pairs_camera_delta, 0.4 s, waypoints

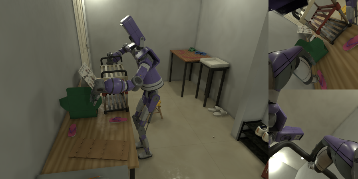R -250 -357 1844, 18 31 -93, -4 -95 -32, 14, tips 15 30 124, 20 59 125, 4 58 125, -12 57 121. L -307 103 1300, -32 88 34, 24 42 -87, 33, tips 15 -23 124, 21 -71 126, 4 -71 126, -12 -72 122. Base. Camera 955, -1 -90 -43

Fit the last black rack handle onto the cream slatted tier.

R: position x=+1 y=+8 z=+6 rotation rx=+0.3 ry=-1.3 rz=+3.8 grip=-14 thumb thumb_x=+1 thumb_y=+25 thumb_z=-10 index index_x=+0 index_y=-17 index_z=-7 middle middle_x=+0 middle_y=-8 middle_z=-4 ring ring_x=+0 ring_y=-1 ring_z=-1 | L: position x=+0 y=+0 z=+0 grip=+1 thumb thumb_x=+0 thumb_y=+0 thumb_z=+0 | base forward=+0 left=+0 turn_left=+0.0
